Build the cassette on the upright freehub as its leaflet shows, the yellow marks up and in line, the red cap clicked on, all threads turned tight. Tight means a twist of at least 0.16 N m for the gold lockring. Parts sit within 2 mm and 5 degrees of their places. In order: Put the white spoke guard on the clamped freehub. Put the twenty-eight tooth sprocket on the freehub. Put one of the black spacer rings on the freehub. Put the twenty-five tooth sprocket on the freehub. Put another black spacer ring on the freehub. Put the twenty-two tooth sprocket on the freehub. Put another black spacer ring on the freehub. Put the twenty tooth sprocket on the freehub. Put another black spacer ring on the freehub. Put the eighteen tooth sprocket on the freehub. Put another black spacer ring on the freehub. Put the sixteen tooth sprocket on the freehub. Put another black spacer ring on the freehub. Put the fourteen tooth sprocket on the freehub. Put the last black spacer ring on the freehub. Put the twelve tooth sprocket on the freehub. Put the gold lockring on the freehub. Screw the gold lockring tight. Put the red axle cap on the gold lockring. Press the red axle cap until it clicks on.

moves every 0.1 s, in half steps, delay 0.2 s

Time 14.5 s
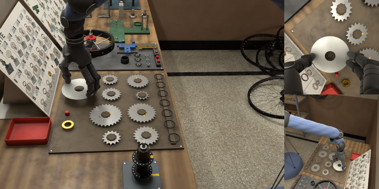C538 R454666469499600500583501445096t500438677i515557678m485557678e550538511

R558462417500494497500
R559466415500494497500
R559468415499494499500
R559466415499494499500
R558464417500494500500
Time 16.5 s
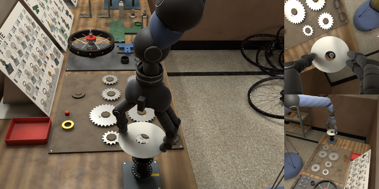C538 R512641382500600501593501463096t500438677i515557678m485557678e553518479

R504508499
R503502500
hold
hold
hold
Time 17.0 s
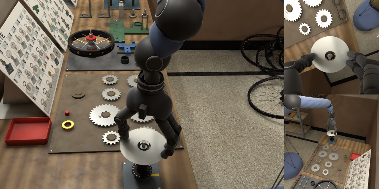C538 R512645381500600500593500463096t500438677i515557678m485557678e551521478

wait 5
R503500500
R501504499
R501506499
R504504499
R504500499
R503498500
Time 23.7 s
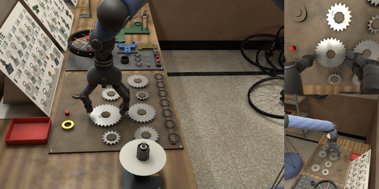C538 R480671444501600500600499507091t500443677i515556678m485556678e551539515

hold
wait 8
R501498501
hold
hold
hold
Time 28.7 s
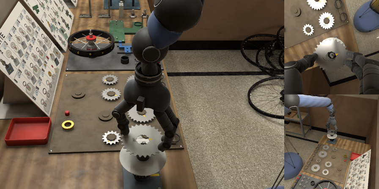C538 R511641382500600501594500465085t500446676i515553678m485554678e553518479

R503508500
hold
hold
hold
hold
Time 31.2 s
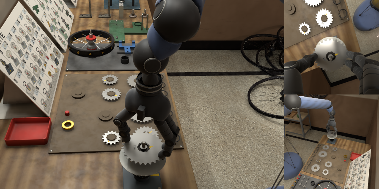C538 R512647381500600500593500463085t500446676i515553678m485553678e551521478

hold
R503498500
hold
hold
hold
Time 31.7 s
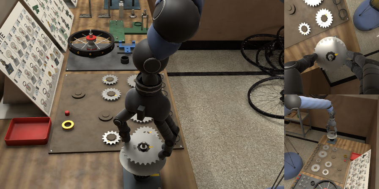C538 R512647381500600500593500463085t500446676i515553678m485553678e551521478

R503502500
R503508500
R503514500
R503518500
R504520501
R503520500
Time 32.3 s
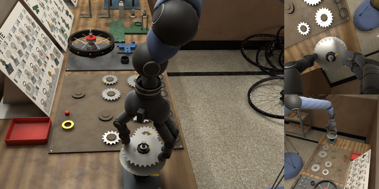C538 R512649381500600500593500463085t500446676i515553678m485553678e550522477

R503516500
R503510500
hold
R504498501
hold
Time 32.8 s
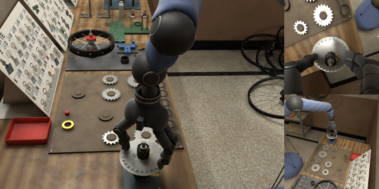C538 R511655381500600500593500463085t500446676i515553678m485553678e548524476

hold
R503498500500498500500t500508500i500493500m500493500
Rt500503500i500498500m500498500
Rt500499500i500501500m500501500
R503494500t500498500i500503500m500503500
R503486500t500497500
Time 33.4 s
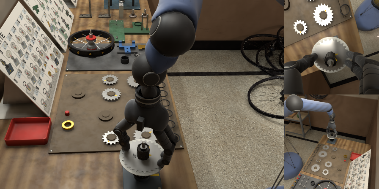C538 R512655381501600500593499464085t500446677i515553678m485553678e548525476

R503474500t500497500
R503452500
R504432501500496500500t500505500i500496500m500496500e516480507
R510430507500490500500t500512495i500488495m500488496e517478514
R517444520500486500500t500512495e517480523
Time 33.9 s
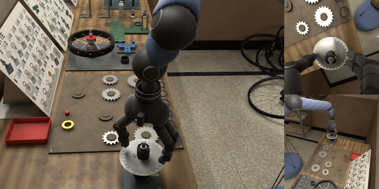C538 R511650381501600500593499464090t500443677i515555678m485556678e550522477

R533464541501484501500t500511490i500488489m500488489e517488542
R545482562501482501500t500512487i500487486m500486485
R554502574501482499500t500512488i500488488m500488487
R557520579501482499500i500497493m500496493
R555540575501484499500t500504497i500498498m500498498
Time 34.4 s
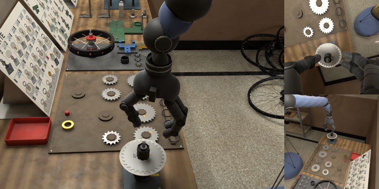C538 R518638390500600500597500477056t500460666i515538667m485538667e556517489

R552554569501484499500t500500503i500498499m500498499
R548566562501484499500t500494509i500495499m500496499
R542574554501484499500t500495505i500498500m500498500e484556552
R535582547501482499500t500498497
R528582537501482499500t500503493i500499500m500498500
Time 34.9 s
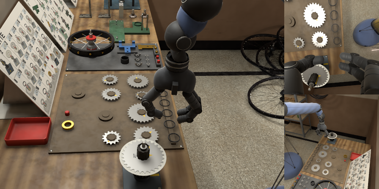C538 R531650409500600500600500493042t500466663i515530660m485530660e557525509

R520574523500486500500i500501500m500501500
R513562513500490500500t500500498i500499500m500499500
R507544504500494500500t500502499i500501500m500501500
R504528501t500502500
R504516501499498501500
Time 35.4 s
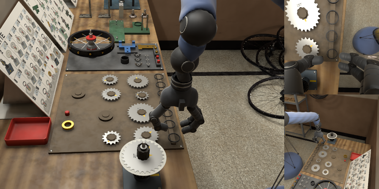C538 R537672418501600500600499507041t500466659i515529660m485529660e552537514

R503508500
R503500500500500500500
R501498499
hold
hold
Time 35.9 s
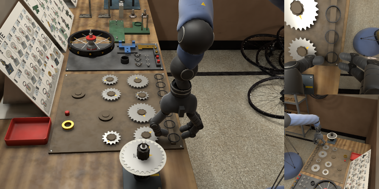C538 R538677419501600500600499509039t500468659i515530660m485530660e551539513

hold
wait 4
R504506499
R504516499
R504516499
R501510499
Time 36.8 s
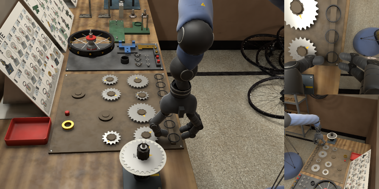C538 R538678418501600500600499509039t500468659i515530660m485530660e550539512

hold
hold
Rt500504500i500496500m500496500
Rt500505500i500495500m500495500
Ri500495500m500495500
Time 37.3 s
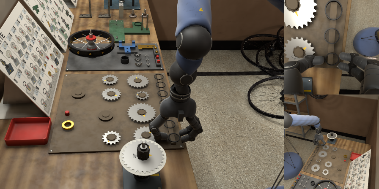C538 R538681418501600500600499509039t500468659i515530660m485530660e549540511

Rt500503500i500495500m500495500
Rt500498500i500499500m500499500
R503498500t500500499i500499499m500499499
Rt500501498i500499499
Rt500504498i500498499m500498499
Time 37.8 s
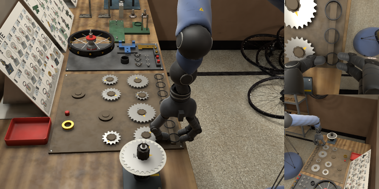C538 R538680418501600500600499509031t500471659i515525660m485525660e549540511

hold
Rt500503500
Ri500498500m500498500
hold
hold
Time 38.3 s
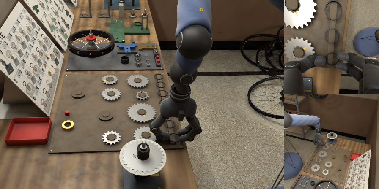C538 R538680418501600500600499509029t500473658i515525659m485525659e549540511

R503486500
R501472499
R494448489500504500500t500503499i500497499m500497499
R486428475500508500500
R473418459500512500500e510464476
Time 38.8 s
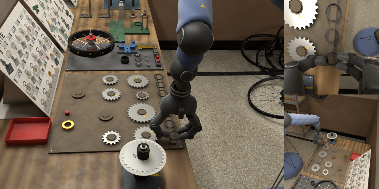C538 R537677418501600500600499508029t500473658i515524660m485524660e550539512

R463418446500516500500e506462460
R456422436501518501500e501460445
R455426432501520501500
R452430429500520500500
R451436431500518500500
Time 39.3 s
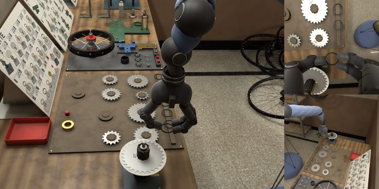C538 R529658406501600500600499496029t500473659i515524660m485524660e553528504

R449448429500518500500
R452464429499518501500
R460492443499516501500
R475516460499512501500
R487528479
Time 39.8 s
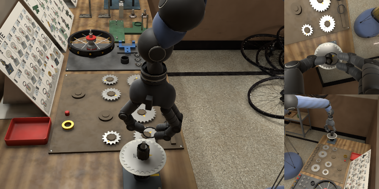C538 R514643385501600500597499477028t500473659i515524660m485524660e553519483

R497528494
R503518500
R504510501
hold
R503500500
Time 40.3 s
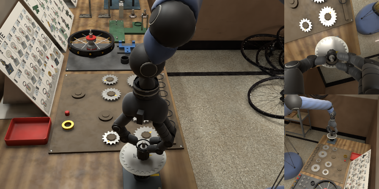C538 R511649381501600500596499473027t500474658i515523660m485523660e550521476

hold
hold
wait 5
R503498500
R506502500
R506506500
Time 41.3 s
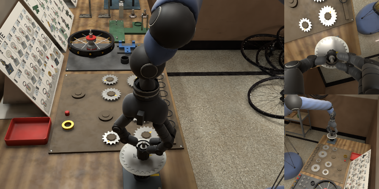C538 R511650381501600500596499473027t500474658i515523660m485523660e550522477

hold
R503502500
hold
R503502500
R503506500
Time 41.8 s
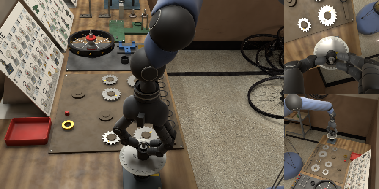C538 R511652381501600500596499473027t500474658i515523660m485523659e550523476

R503508500
R503508500
R503508500
R503508500
R503508500
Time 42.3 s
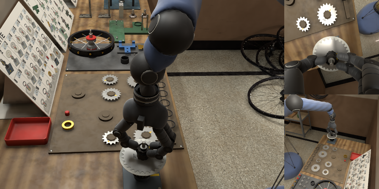C538 R511654381501600500596499473027t500474658i515523659m485523659e549524476

R503508500e489518500
R503508500
R503508500
R503508500
R504508501
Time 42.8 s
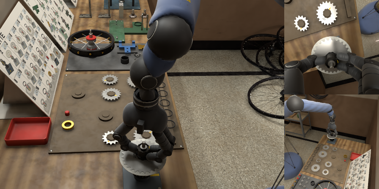C538 R511657381501600500596499473027t500474658i515523659m485523659e547526476

hold
R503500500
hold
hold
hold
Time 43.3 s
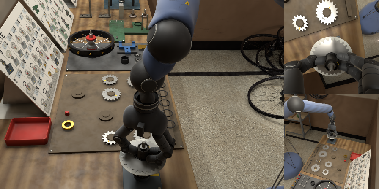C538 R511659381501600500596499473027t500474658i515523659m485523659e547527476

Rt500501500i500499500m500499500
R503496500t500499500i500501500m500501500
Rt500498500i500502500m500502500
Rt500496500i500504500m500504500
R503494500t500499500i500501500m500501500
R503484500t500497500i500503500m500503500
R503470500t500491503i500511504m500511504
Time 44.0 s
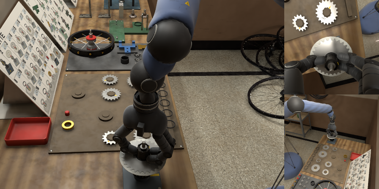C538 R511659381501600500596499473030t500472658i515525660m485525660e547527476

R503446500500502500500t500488511i500519517m500520517
R503424500500506500500t500480517i500516515m500516515
R504418504500508500500i500509510
R506428514501510501500i500507504m500506504
R503450537501512501500t500495503i500505503m500505503
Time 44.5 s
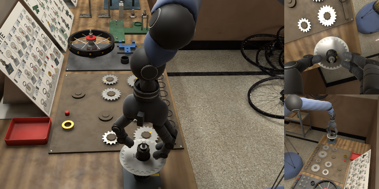C538 R511649381501600499596499471063t500458669i515543674m485543674e550522478

R503472562501512499500t500499500
R503494588501512499500t500501499
R503510602500512500500e503534593
R506524605500510500500t500501500e501546598
R504532603503510500500e503548591
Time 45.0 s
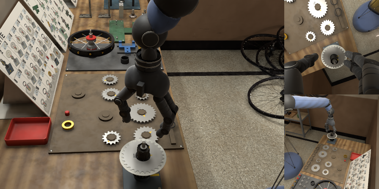C538 R511638394501600499592499461079t500448677i515550678m485550678e555519492

R504538598503512500500e506546582
R506544596503512500500e517526571
R504546595503512500500e520526571
R504544595501512501500e516546578
R504552592500512500500e517540568
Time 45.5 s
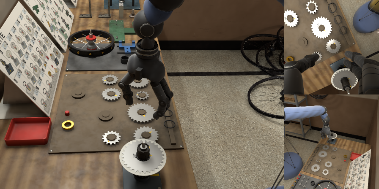C538 R511648422501600499588499452078t500449677i515549678m485550678e558530517

R501558583501512499500e518524550
R504558564503510500500e508530537
R504554541501508501500e497540528
R503544523e493534516
R501532510501502501500
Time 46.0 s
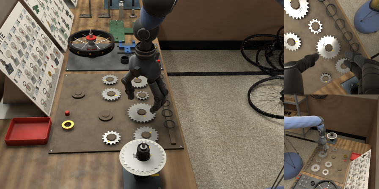C538 R512663445501600499582498442078t500449677i515549678m485550678e563539535

R503518503
R503508500
R504502499
hold
hold
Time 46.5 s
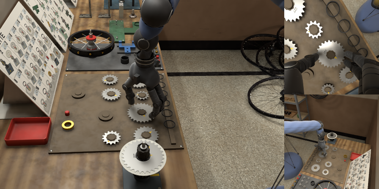C538 R512672448501600499580499441078t500449677i515549678m485550678e562544537

hold
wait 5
R500506500
R500516500
R501516501
R503508500
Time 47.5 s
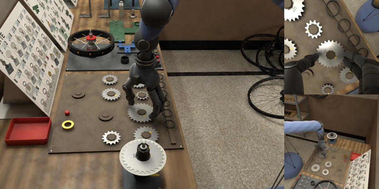C538 R512673448501600499580499441078t500449677i515549678m485550678e561545536

hold
R503502500t500504498i500496499m500496499
Rt500505497i500495497m500495497
Rt500505497
Rt500503500i500497500m500497500
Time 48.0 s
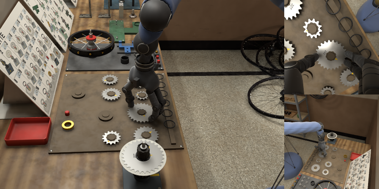C538 R511675448501600499580499441078t500450676i515549678m485549678e560546536

Rt500508501i500494501m500494501
Rt500511500i500491501m500491501
Rt500513499i500490500m500490500
hold
hold
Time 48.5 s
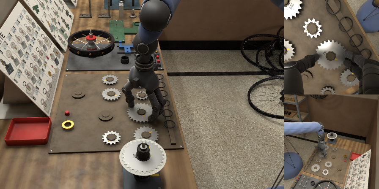C538 R511676448501600499580499441074t500451676i515548677m485548677e560546536

hold
R504490501
R504478499
R503454486500492500500
R503434472500482500500
R503426449501470501500
R504428431501460501500
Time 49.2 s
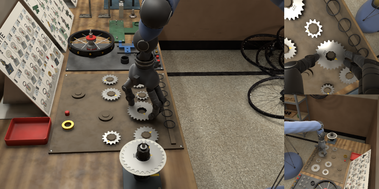C538 R511673448501600499581499441074t500451676i515548677m485548678e561543536

R503434418500456500500
R503442415499454499500
R504446414499452499500
R503446412500454500500
R503446409500454500500
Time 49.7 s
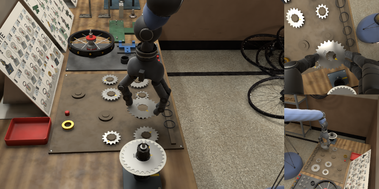C538 R511654428500600500597500476074t500451676i515548677m485548678e561526518

R503448407499454499500
R503454407497454500500
R503464407497452500500e487486425
R503476407500452500500e465522436
R500490409500456500500e458536441
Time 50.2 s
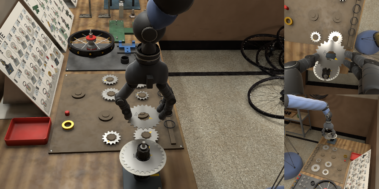C538 R512641403501600501598499520074t500451676i515548677m485548678e561512494

R500512429497466500500e462538453
R504524451497474500500e466538469
R504526476499486501500e473534484
R503522492
R504514499
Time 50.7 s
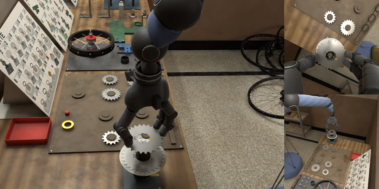C538 R511640383501600501585499552074t500451676i515548677m485548678e553518478

R504508501
hold
hold
hold
hold
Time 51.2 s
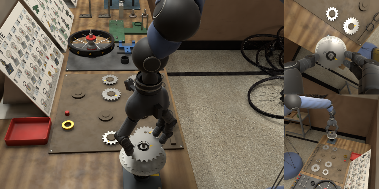C538 R512646381501600501583499555074t500451676i515548677m485548678e551521477

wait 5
R503500500
R503502500
R503502500
R503502500
hold
R504500501
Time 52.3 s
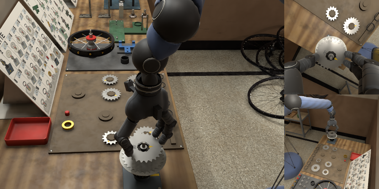C538 R511646381501600501583499555074t500451676i515548677m485548678e551521477

hold
hold
hold
R504498501
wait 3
R503496500500498500500
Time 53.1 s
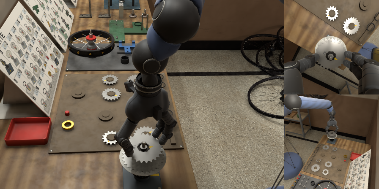C538 R512647381501600501583499555074t500451676i515548677m485547678e550521477

R503498500500500500500
R504498499500502500500
hold
R503498500
hold
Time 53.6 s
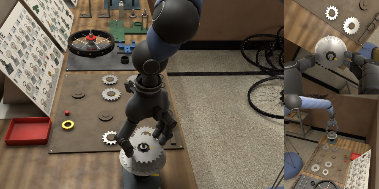C538 R512647381501600501583499555074t500451676i515548677m485547678e550522477

hold
hold
R503500500
R503506500
R503512500
R503514500
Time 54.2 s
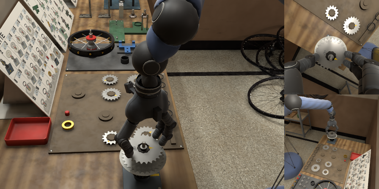C538 R512648381501600501583499555074t500451676i515548678m485547678e550522477

R503516500
R503516500
R503512500
R503508500
hold
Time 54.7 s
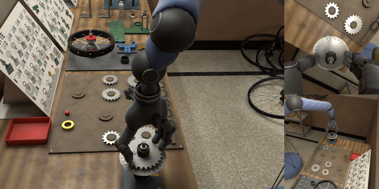C538 R512653381501600501583499555074t500451676i515548678m485547678e549524476

hold
hold
R503498500500498500500t500509499i500493499m500493499
Rt500503500i500498500m500498500
Rt500499501i500501501m500501501
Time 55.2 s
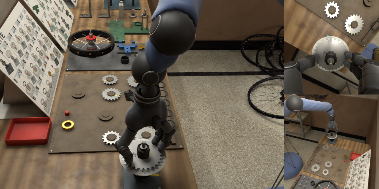C538 R512654381501600501583499555074t500451676i515548677m485547678e548525476

R503494500t500498501i500503501m500503501
R503486500t500497500m500503500
R503472500500502500500t500497500
R504448501500504500500
R506430503500508500500t500505499i500496499m500496499e514482511
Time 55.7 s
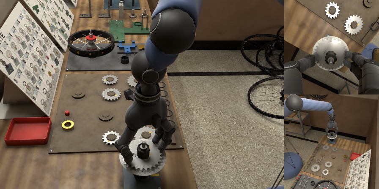C538 R511653381501600501583499556079t500449676i515550678m485550678e549524476

R511432514501512501500t500511491i500488488m500488488e513486524
R518450533501514501500t500512487i500488487m500488487e513492538
R528472559500516500500t500512485i500488485m500488485
R538494581500518500500t500510490i500491491m500491492
R544516592501520499500i500497495m500496496
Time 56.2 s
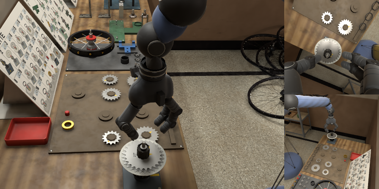C538 R514638386500600500588500547056t500460666i515538667m485538667e553519483

R542532591501518499500i500498498m500497498
R541546586501518499500t500499504i500498499m500498499
R541556583503518500500t500493508i500495499m500496499e504544578
R541562581503518500500t500496503i500499500m500499500e510536569
R541564578501518499500t500499497i500499500m500499500e508546571
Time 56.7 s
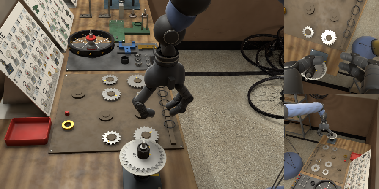C538 R525646411501600500595500530041t500467661i515531660m485530660e556527509

R537566574501518499500t500504493i500498499m500498499
R532570566500518500500t500500497i500501500m500501500
R524568550500516500500t500501499i500499500m500499500
R517562534501514501500t500502500i500502501m500502501
R511548517503508500500
